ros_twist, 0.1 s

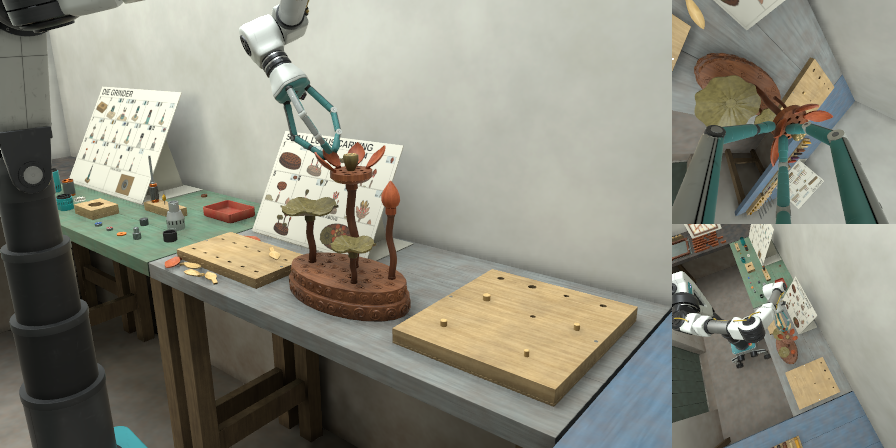R 513 -284 306, 6 -65 -75, 12 -74 66, 15, tips 0 -22 199, 8 4 200, -9 4 200. Base. Camera -303 -1208 543, 63 71 -31, 74 -68 -4

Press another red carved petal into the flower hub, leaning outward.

twist: {linear: {x: -0.004, y: 0.031, z: 0.057}, angular: {x: 0.00, y: 0.00, z: 0.00}}
gripper: {position: 0.033}
thumb: {thumb_x: 0.000, thumb_y: 0.019, thumb_z: 0.002}
index: {index_x: 0.000, index_y: 0.000, index_z: 0.000}
middle: {middle_x: 0.000, middle_y: 0.000, middle_z: 0.000}
cmd_vel: {linear: {x: 0.000, y: 0.000}, angular: {z: 0.00}}
